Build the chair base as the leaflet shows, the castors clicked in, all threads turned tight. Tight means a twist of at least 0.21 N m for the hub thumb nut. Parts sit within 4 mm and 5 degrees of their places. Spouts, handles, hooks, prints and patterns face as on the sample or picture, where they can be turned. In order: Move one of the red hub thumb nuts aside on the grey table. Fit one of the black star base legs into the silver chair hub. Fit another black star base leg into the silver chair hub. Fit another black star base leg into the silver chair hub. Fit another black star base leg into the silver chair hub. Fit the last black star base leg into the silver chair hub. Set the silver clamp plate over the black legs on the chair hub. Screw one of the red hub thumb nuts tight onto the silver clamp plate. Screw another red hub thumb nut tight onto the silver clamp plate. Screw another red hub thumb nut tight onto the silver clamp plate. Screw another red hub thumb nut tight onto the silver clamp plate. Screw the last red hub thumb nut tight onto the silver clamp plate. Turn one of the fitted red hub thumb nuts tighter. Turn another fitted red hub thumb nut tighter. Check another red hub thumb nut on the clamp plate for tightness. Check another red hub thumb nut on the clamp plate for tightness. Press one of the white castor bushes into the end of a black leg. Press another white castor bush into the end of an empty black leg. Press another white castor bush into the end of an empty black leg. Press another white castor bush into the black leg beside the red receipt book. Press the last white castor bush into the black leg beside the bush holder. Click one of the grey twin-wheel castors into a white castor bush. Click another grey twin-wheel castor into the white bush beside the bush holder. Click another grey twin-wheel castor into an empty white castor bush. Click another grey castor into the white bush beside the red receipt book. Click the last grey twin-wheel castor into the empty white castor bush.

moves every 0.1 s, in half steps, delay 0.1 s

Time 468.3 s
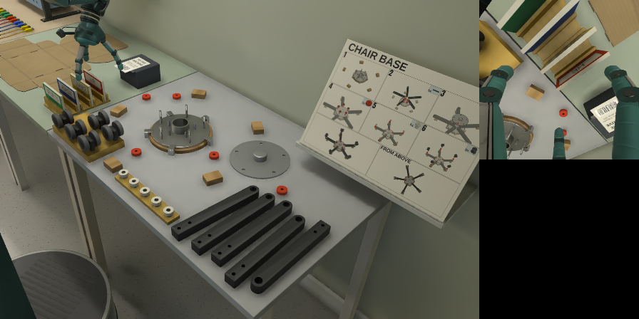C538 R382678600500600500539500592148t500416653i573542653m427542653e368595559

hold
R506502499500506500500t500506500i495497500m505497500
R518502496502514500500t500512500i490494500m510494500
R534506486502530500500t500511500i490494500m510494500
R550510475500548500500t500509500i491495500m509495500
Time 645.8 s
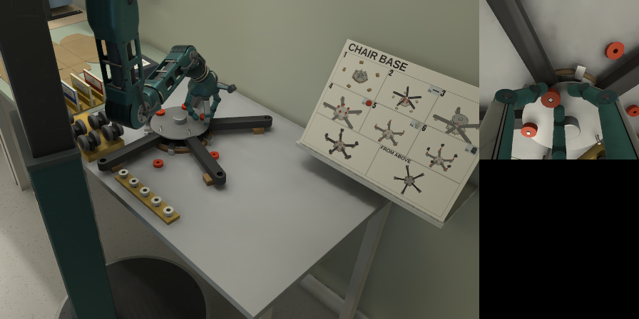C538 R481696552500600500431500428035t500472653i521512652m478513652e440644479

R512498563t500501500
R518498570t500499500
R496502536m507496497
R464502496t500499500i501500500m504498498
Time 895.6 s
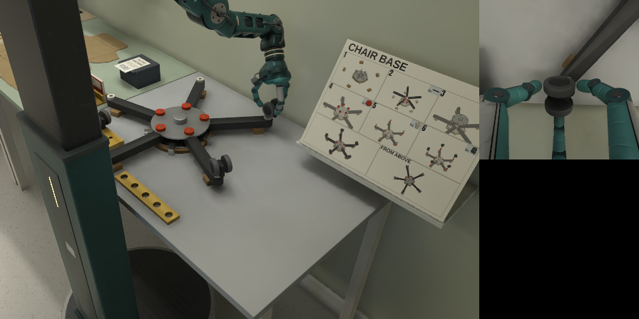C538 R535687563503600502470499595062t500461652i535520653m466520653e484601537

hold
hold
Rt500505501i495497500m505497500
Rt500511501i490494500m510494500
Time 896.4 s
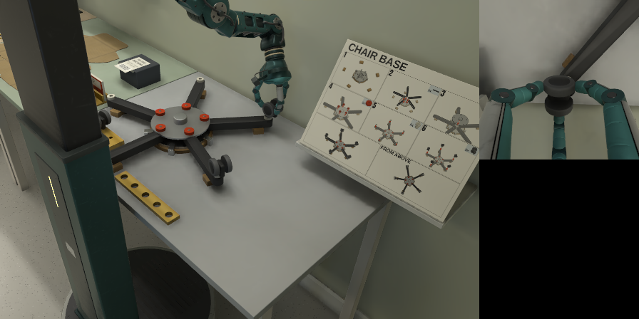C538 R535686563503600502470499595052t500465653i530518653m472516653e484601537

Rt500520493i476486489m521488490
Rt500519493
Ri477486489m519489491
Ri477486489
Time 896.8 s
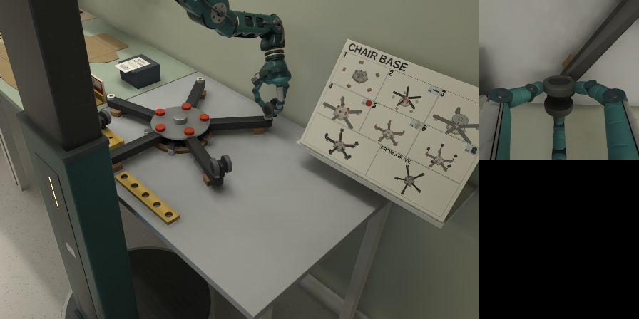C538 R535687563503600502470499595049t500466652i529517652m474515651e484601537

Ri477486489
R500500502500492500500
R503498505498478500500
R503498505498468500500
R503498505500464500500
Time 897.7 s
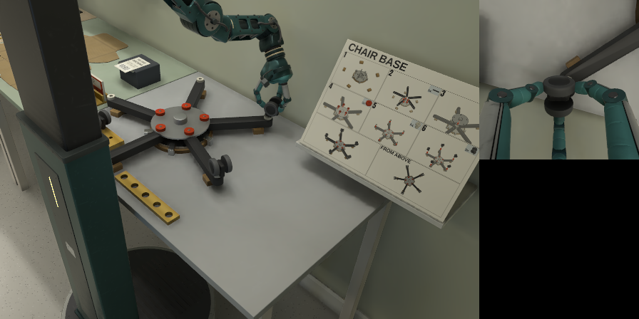C538 R536686565501600502440499580049t500466652i529517652m474515651e480606534

R501500506502464498500i478485489
R501500504500466498500i478485489
R501500504500466500500i478485489
R501500506502464500500i478484489m518489492
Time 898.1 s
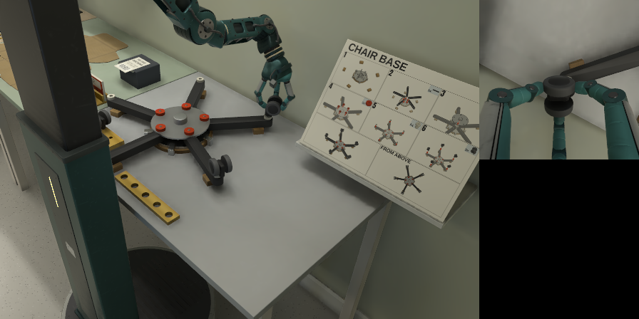C538 R536686566501600502422500562049t500466652i529517652m474515651e476610531

R499500504502464500500i478484489m518489492
R499500504500466500500i478484489m518489492
R499500504500474498500i478484489m518489492
R501498504502486498500i478484489m518489492
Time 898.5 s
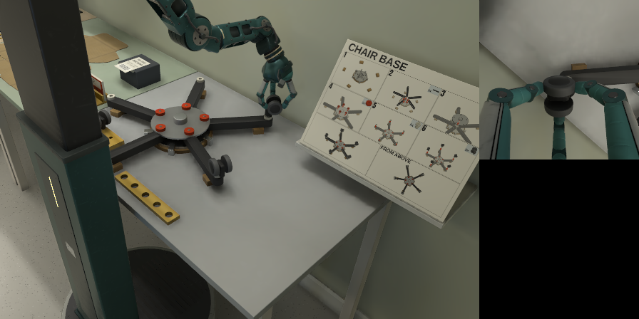C538 R536686567500600503408499539049t500466652i529517652m474515651e473613528

Ri478484489m518489492
Ri478484489m518489492
R500500500i478484489m518489492
Ri478484489m518489492
Ri478483489m518489492
R498500500i478483489m518489492
Ri478483489m518489492
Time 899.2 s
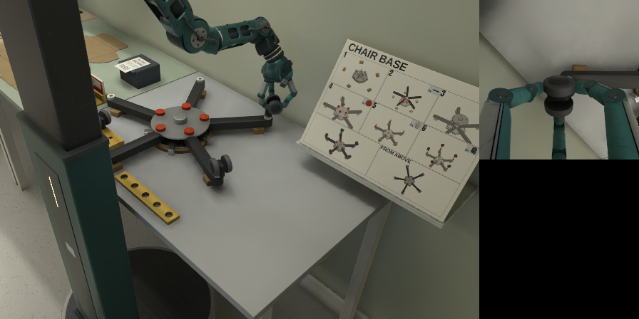C538 R536686567501600503406500534049t500466652i529517652m474515651e472614527

Ri479483489m518489492
Ri479483489m518489492
Ri479483489m518489492
R500500498t500523491i474480486m522486489
Rt500531486i465475477m532481481
Rt500532485i464475476m533480480
Ri464475475m532480480
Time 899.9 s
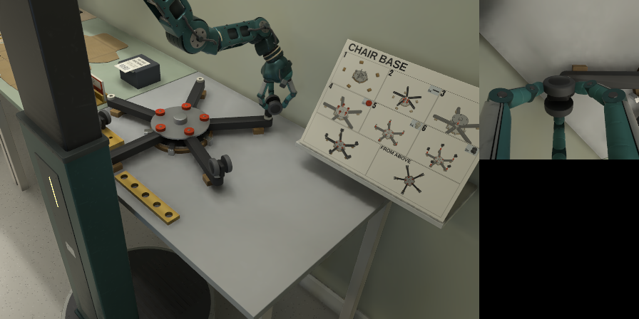C538 R536686567501600503406500534048t500466652i529517652m475515651e472614526

Ri464474475m532480480
Ri464474475
Ri464474475m532481480
R500498498i464474475m532481480
R501498496i464474475m532481480
R501500496i464474475
Rt500532485i464474475m532481481
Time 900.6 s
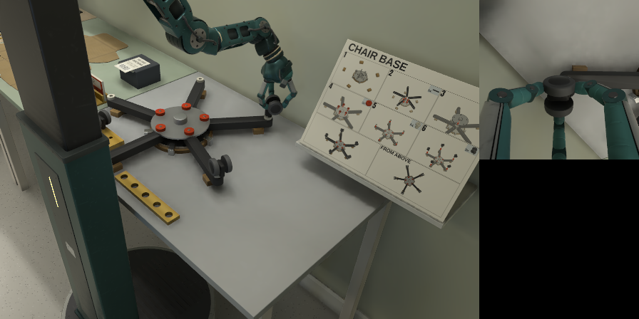C538 R536686567501600503406500534048t500467652i529517652m475515651e472614526

Ri464474475m531481481
Ri464474475m531481481
Ri464474475m531481481
Ri464474475m531481481
Ri464474475m531481481
R500500500498500500500t500532484i464474475m531481481
R498504502i464474474m531481481
R498508502498500500500i464474475m531481482
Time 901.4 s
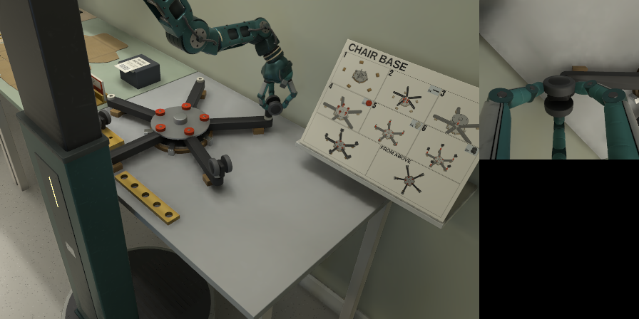C538 R536686566501600503406500534048t500467652i529517652m475515651e472614526

R496512501498500500500i464473475m531481482
R493518497497500503500i464473475m531481482
R493524495497500505500i464473475m531481482
R490528494t500531485i464473475m530481482
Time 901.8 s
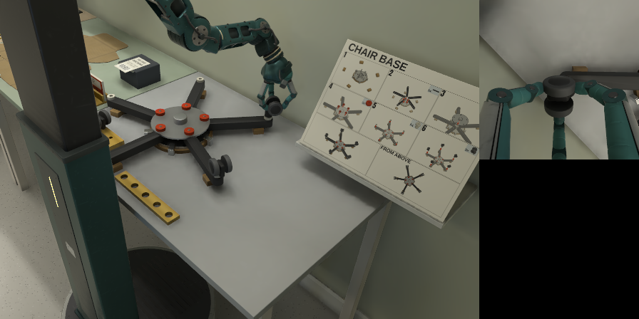C538 R536687567501600501406500534047t500466651i529517651m475515651e473613528

R490528494t500531486i463478477m534480478
R490526494
R493516495
R495506497500500502500
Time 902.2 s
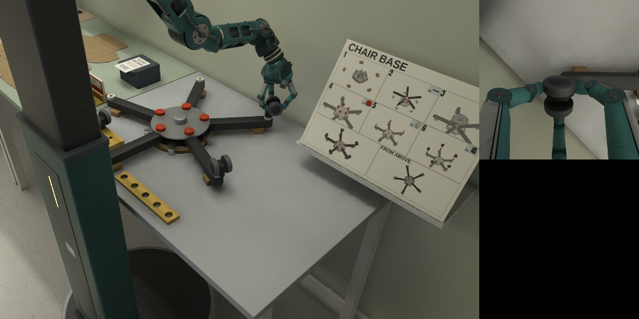C538 R536688567501600501406500534047t500466651i529517651m475514650e474612528

R498498498502500500500
R500490500503500497500
R500490500
hold
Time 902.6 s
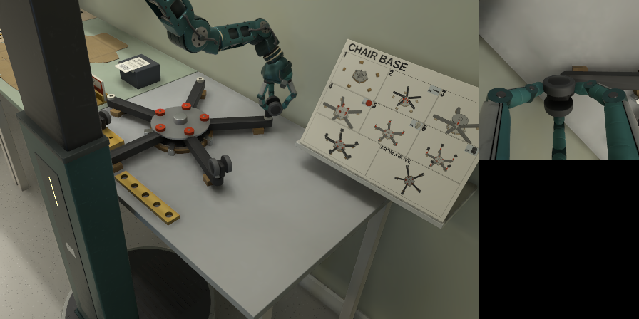C538 R536687567501600502406500534047t500466651i529517651m475514651e472613527

hold
R500496502t500516494i479488491m519489491
R498498502t500499500i499500500m501500500
R498500500i501500500m499500500
R498498500500500500500t500499500m499501500
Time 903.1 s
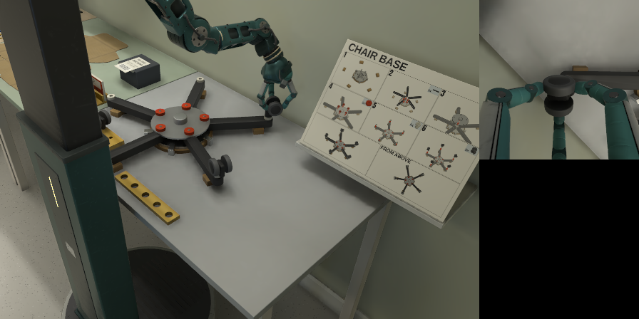C538 R536687567501600502406500534049t500465651i530517652m475515651e472613527

R500486500t500499500i501500500m498501500
R496470501500502500500t500498500i501501500m498501500
R476458510498516500500i502501500m498501500
R450452524496532499500i502501500m495503500
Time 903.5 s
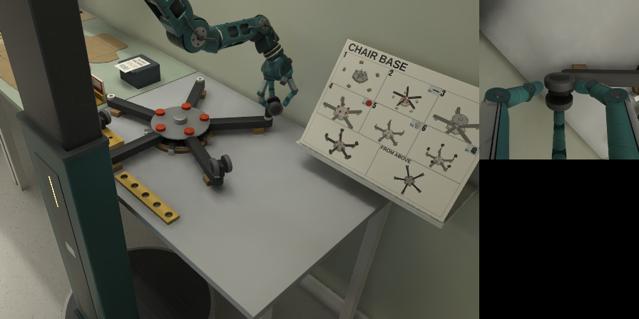C538 R536684567502600502406501534053t500463651i531518652m473516651e472614527

R427460541496546499500i502501501m495503501
R412476548496558499500t500499501m495503501
R405492552498564500500
R403504552498564502500i501501500
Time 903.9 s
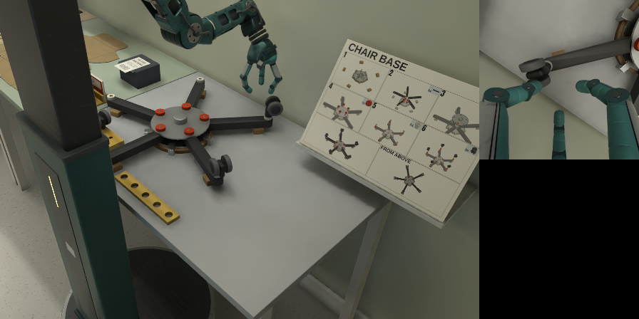C538 R522676574503600499421503562060t500461652i533519653m467519652e467613533

R402518547499562504500
R401526543501562504500
R402532538501562504500
R401534534501562504500
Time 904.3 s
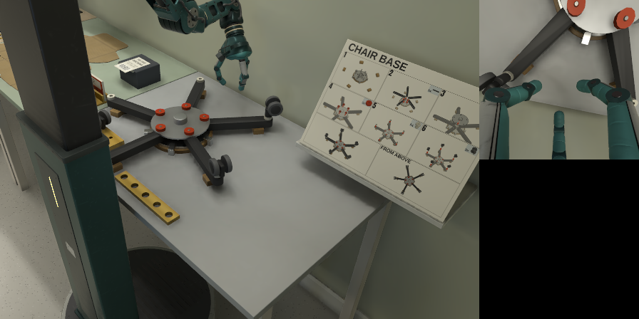C538 R501679585501600499457502590062t500461652i534520653m466520652e464607544

R399536527500560502500
R397538517502560502500
R396534511502560502500t500499500
R395528507504560501500
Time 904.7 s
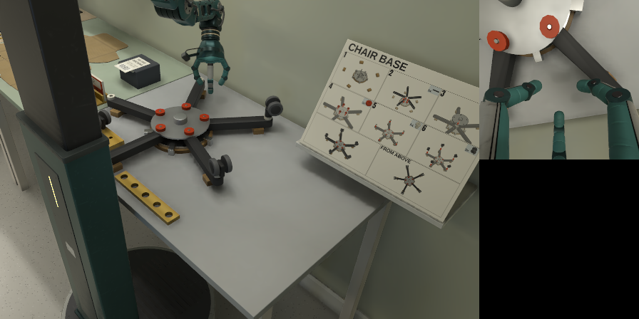C538 R480686591501600499500501600062t500461652i535520653m466520652e460603551

R394524501504560501500
R392524492504558501500
R392518483504554501500
R393508473504550501500
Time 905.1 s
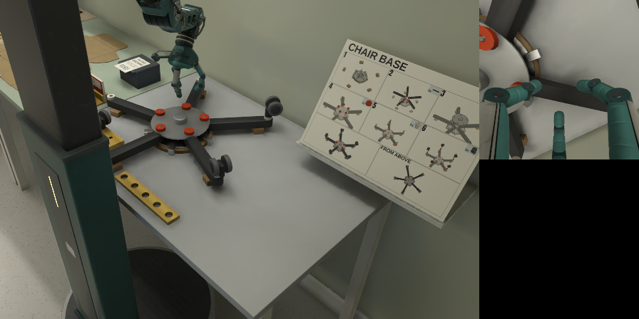C538 R457692591502600501542498591063t500460652i535520653m466520652e451608547

R397496462505544503500
R401488452505536503500
R408480445503526505500
R413474440504518507500
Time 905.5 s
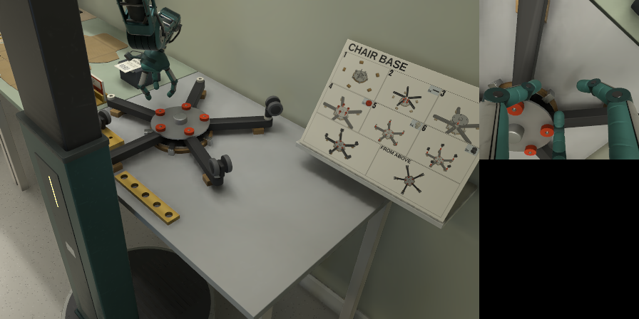C538 R435691584502600503569496572063t500460652i535520653m466520652e443619530

R417472432502510508500
R421474430502502508500
R424478427500492510500
R426484424498486511500
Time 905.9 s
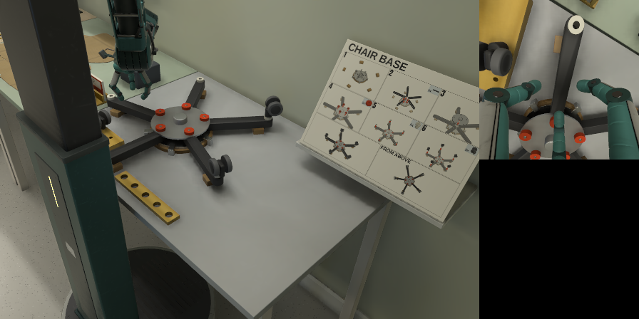C538 R417685570498600505575498566063t500460652i535520653m466520652e439624513

R433494423498480509500
R440504425497476507500
R454510443499478506500
R469510462501484504500
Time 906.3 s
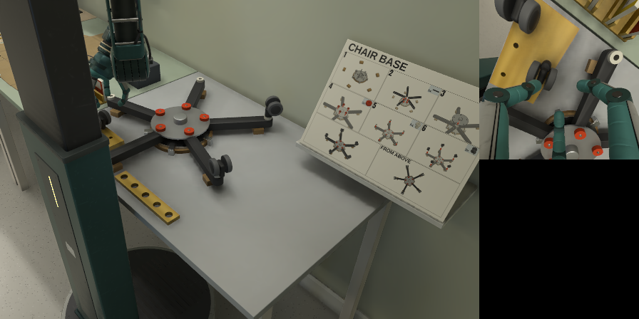C538 R402684554492600503565503576063t500460652i535520653m466520652e439625502

R485506481500492502500
hold
hold
hold
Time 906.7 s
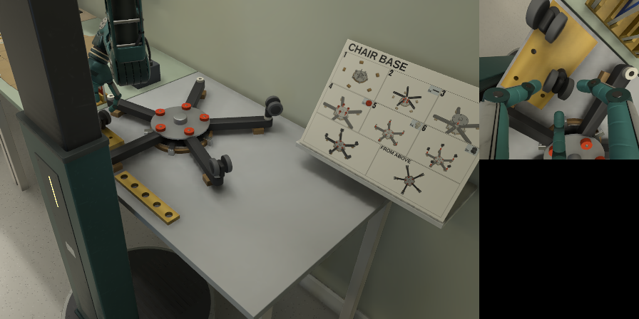C538 R398685548490599503559503581063t500460652i535520653m466520652e439626500

R500500500
hold
hold
R500510500
R498520500498498500500
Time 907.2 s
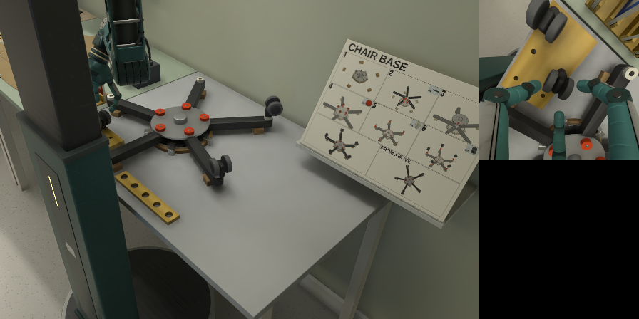C538 R398685549490599503559503580063t500460652i535520653m466520652e439626500

R498534500
R496542499498500498500
R498538498498500498500
R498524500
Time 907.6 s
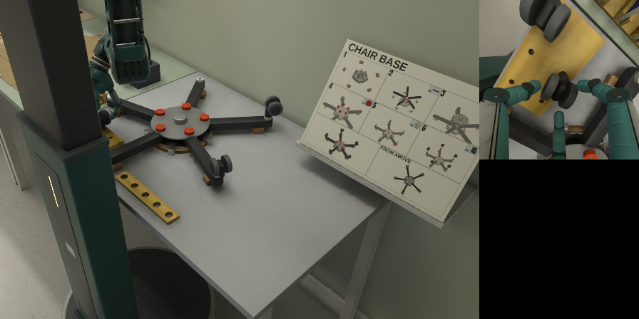C538 R397693548491600501559505581063t500460652i535520653m466520652e438626501

R500512500
hold
hold
hold
Rt500506500i495497500m504497500
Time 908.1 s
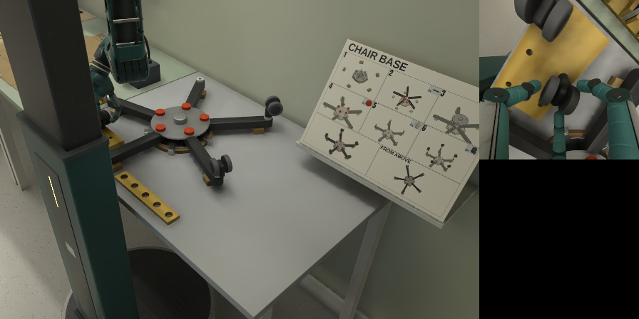C538 R397695548490600501559505581063t500460652i535520653m466520652e438625502

Rt500511500i490494500m509495500
Rt500512500i489494500m510494500
Rt500500499i498499499m502499499
Rt500506497i489493495m511493495
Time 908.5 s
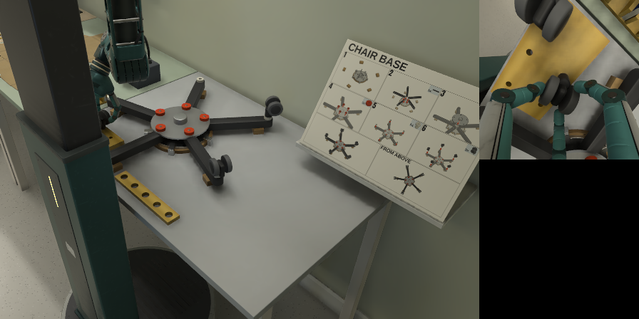C538 R397695548490600501559505581052t500467653i530518654m470518653e438625502

Rt500514494i479488490m521488490
Rt500518493i475486488m524486489
Rt500516494
hold
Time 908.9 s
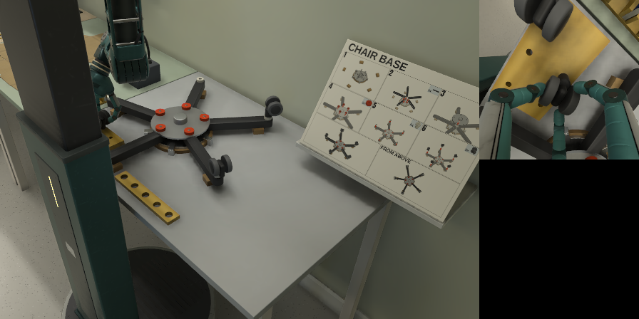C538 R397695548491600501559505581050t500469651i529517652m471517652e438625502

hold
hold
R500486500
R498470500500498500500
R497462507504494499500
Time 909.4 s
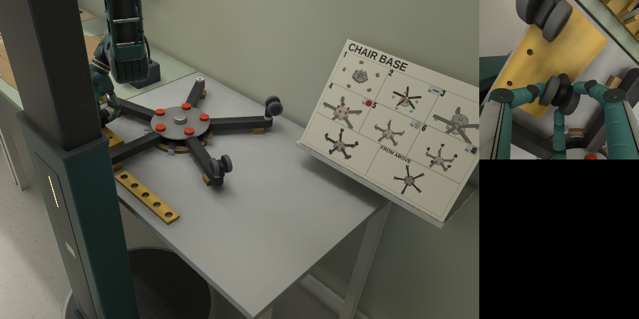C538 R397693548491600501559505581049t500469651i529517652m471517652e438625502

R498462517512486497500
R494468536523468493500
R493480551531452491500
R492494557533444491500
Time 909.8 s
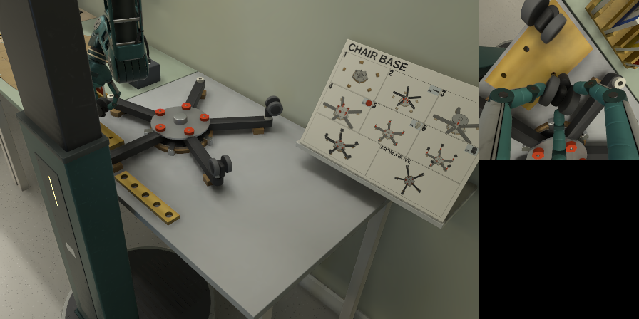C538 R397686554493599512544493590049t500469651i529517652m471517652e437625503

R495506552530442489500
R496514544524438488500
R498516535518436488500i476487489m524487489
R498514529514434489500i476488489m524487489
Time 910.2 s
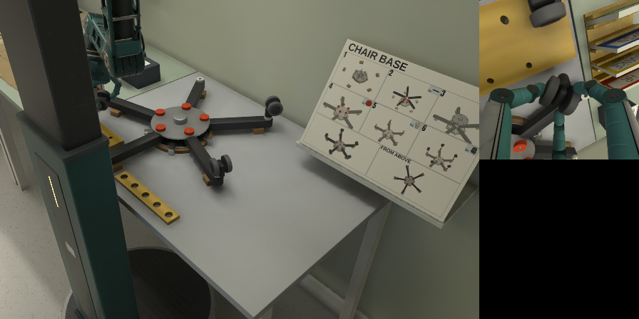C538 R395688565491596528501472596049t500469651i529517652m471517652e434625508

R497512525512434489500i476488489m524488489
R496508519510434488500i476488489m524488489
R498502517507434486500i476488490m524488490
R497498515503434487500i476488490m524488490
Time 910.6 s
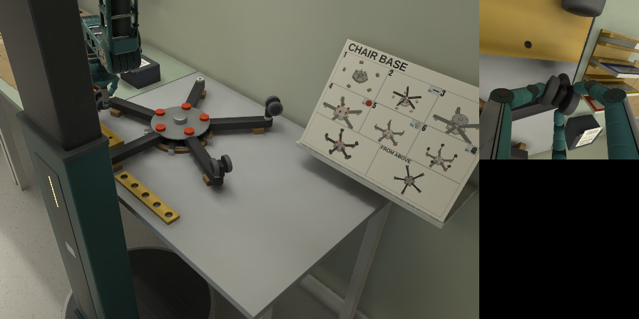C538 R395690570485594530453467582049t500469651i529517652m471517652e431624512

R496496511501434485500i476488489m524488489
R494492512496434484500i476488489m524488489
R495488513494434483500i476488489m524488489
R493484516490436482500i476488490m524488490
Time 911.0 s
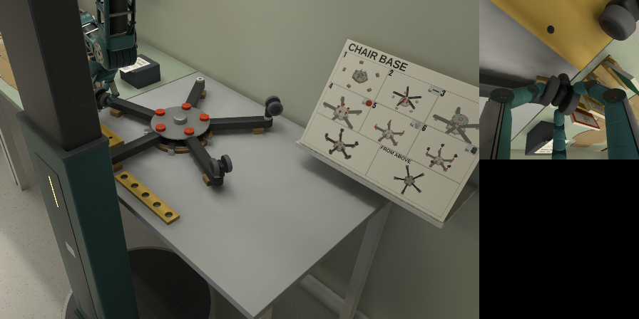C538 R394689573483596521417474550049t500469651i529517652m471517652e427623515

R493480516489436478500i475488490m524488490
R494474518489436478500i475488489m524488489
R494472520489436480500i475488489m524488489
R495472524492436483500i475488489m524488489
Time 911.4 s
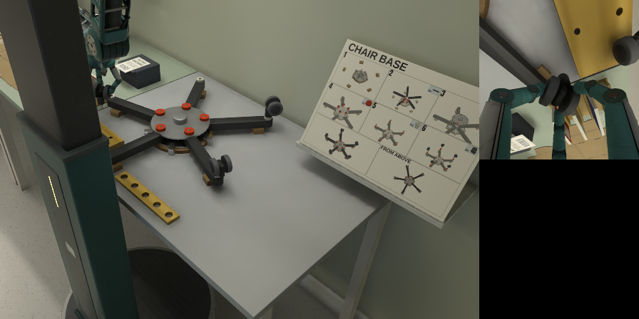C538 R393684576491599506401491507049t500469651i529517652m471517652e422620521

R495472524495434487500i475488489m524488489
R497472525495432489500i475488489m524488489
R496472528498432492500i475489489m525488489
R496478530499432496500i475489489m525488489
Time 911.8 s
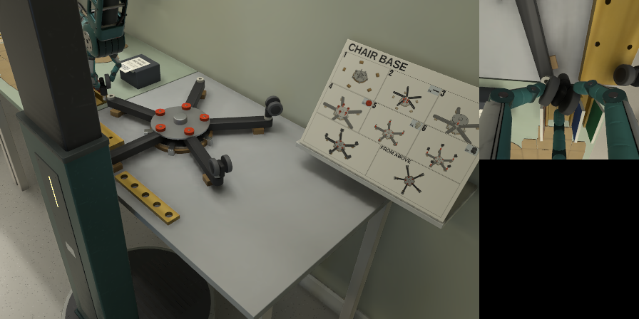C538 R392679582500600500409500459049t500469651i529517652m471517652e418618523

R496486528500434500500i475489489m525489489
R498496527500436500500i475489489m525489489
R499504525500440502500i475489489m525489489
R498508519500454502500i475489489m525489489
